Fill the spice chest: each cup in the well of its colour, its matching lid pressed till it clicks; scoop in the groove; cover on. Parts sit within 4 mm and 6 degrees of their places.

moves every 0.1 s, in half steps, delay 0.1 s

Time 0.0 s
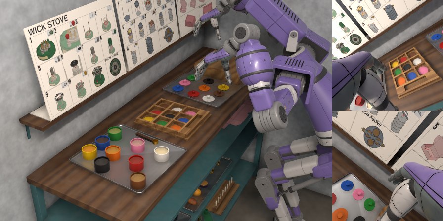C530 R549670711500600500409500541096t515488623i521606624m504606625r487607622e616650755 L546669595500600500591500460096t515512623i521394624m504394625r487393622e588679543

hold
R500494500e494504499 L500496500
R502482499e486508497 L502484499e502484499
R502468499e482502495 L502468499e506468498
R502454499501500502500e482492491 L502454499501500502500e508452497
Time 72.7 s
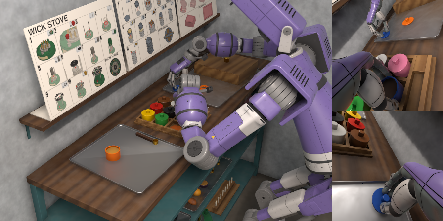C530 R516727694500600500404500471019t514530624i523563625m506564625r490540566e612677696 L520723619501600500526500404048t514485624i524423625m506421625r490457556e531706529

Rt501499500
hold
Rt501503500i500497500m500497500 L500500500t501486498i499507499m500507498
Rt500505500i500495500m500495500 Lt500495500i500502500m500502500
Rm500495500 L500500500500502500500t500501500i500499500m500499500
Rt500505500i500495500m500495500 Lt500501500i500499500m500499500
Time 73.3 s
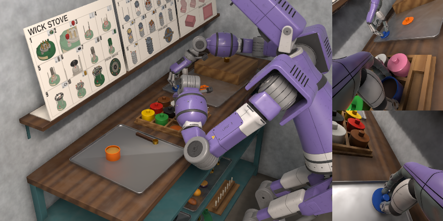C530 R516726694500600500404500471013t515532624i524561626m506561625r490540566e612677696 L520723620500600500526500404049t514486625i524422626m506421626r490457556e531706529

Rt500505500i500500499m500495500 L500496500500500500500t500502500i500498500m500498500
Rt500501500i500498500m500499500 L500484500t500502500i500498500m500498500
R500500500t501507497i499496498m500497498r500500499 L497470499t500505500i500494500m500495500r500501501
R500488500t501513495i499492498m499494497r500500497 L488454489i500494500r500501505
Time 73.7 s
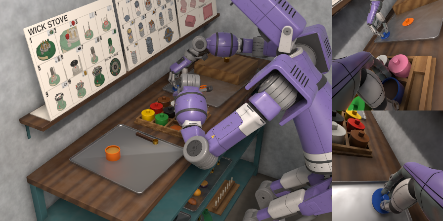C530 R516726694500600500404500471010t515534625i524560626m506559626r490540566e611677696 L520720619500600500526500403054t514488625i524420626m506418626r490457556e531705529

R499474496i499493498 L474448476r500503506
R500460476r500500497 L451462453t501501500r500502506
R502456450t501511497m500496498r500500497 L433486437r500501505
R504464425e503486505 L422500428r500500504
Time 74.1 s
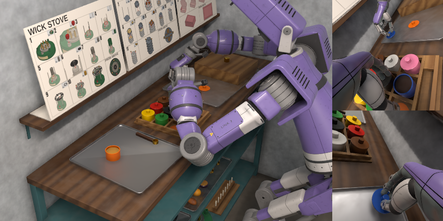C530 R516721691500600500404500471007t515535624i524558626m506557625r490540563e612676697 L513712613500600500526500403062t515492625i524415626m506415626r490460563e527700526

R504474406t501513496i498493497m500495497r500500497e499488503 L418504425
R505480397t501514495i498492497m500494497r500501497e492494498 L418506425
R505482397t502516495i498491497e485498496 L422506428
R504480396t502516494r500501497 L418504425
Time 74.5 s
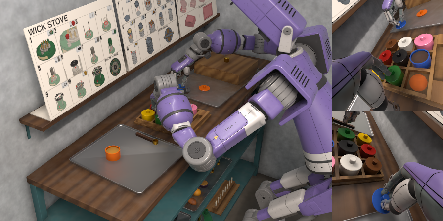C530 R517715671500600500404500471007t515536624i524558625m506557625r490541559e612674698 L496713597501600500526500403062t515492625i524415626m506415626r490460566e528696513

R504482396 L418506425
R504482396r500501498 L419506427
R506482395 L419506427
R506480395 L418504425
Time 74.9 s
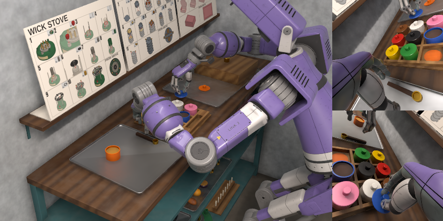C530 R518711649500600500404500471007t515536624i524559626m506558625r490542556e606674695 L479714581501600501526500403062t515492625i524415626m506415626r490460566e529691507

R504482396 L421504426
R503486401e444494471 L423504429
R504494410e447496468 L428506433
R503512437 L442508447
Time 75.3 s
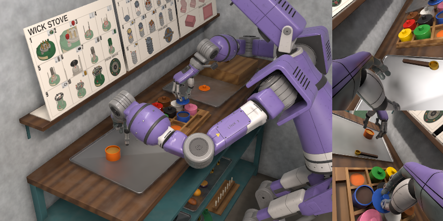C530 R519708628500600500404500471007t515536624i524559626m506558625r490542556e594674689 L462715566501600501526501403062t515492625i524415626m506415626r490460566e527687506

R503528459t501515495i498490496r500501499 L455512458
R502530482 L471516476
R501524494 L484516487
R500514500
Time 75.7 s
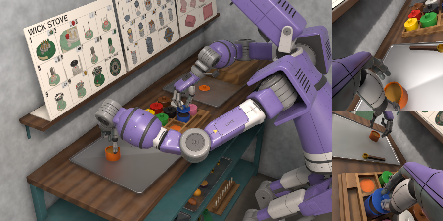C530 R520713620500600500404500471007t515536624i524558625m506557625r490543555e590677685 L454718558501600501526500403062t515492625i524415626m506415626r490460566e524685510

L499502498
hold
hold
R500510500 L500512500
R499520498 L500522500
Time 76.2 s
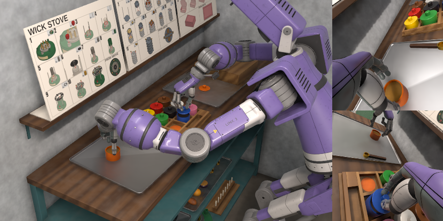C530 R520714620500600500404500471007t515536624i524558625m506557625r490543555e590678685 L453718557500600500526500403062t515492625i524415626m506415626r490460566e524685510

R497526499 L500526500
R499522498 L500522500t500498500i500502500m500503500
R500524500 L500514500t500492500i500508500m500505500
R502526499t501512496i499493498m500495498 L500506500t500490500i500510500m500505500
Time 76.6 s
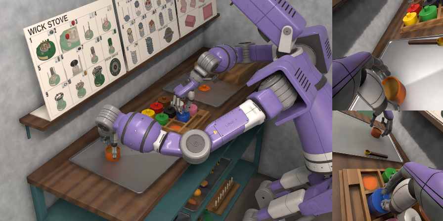C530 R519718620500600500404500471007t515536624i524558625m506557625r490543555e591681685 L453723557501600500526500403062t515492625i524415626m506415626r490460566e524686510

R500528500t500504499i500498500m500499500 Lt500496500i500505500m500505500
R500522500t501500500i500501500m500501500 L498504501t500501500i500500499m500505500
R500510500t500499500i500502500m500502500 Lt500495499i500503499m500503499
R503496501t500498500i500504500m500503500 Lt501487498i499506499m500504498r500500497
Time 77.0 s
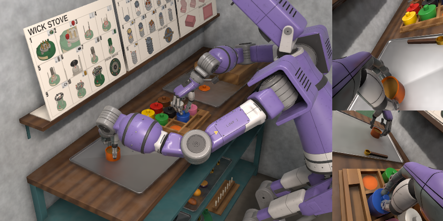C530 R519718620499600500404499471008t514535624i524557625m506557625r490543555e591681684 L453724557500600500526500403051t515487625i524421626m506420626r490460566e524687510

R502482499t500497500i500504500m500503500 Lt501481497i499509499m500506498
R502468503t500496500i500504500m500504500 L500496500
R509462523t500497500 L501484502t501482497i499510499m500508499r500500497
R518464548r500498505 L506470505m500509499
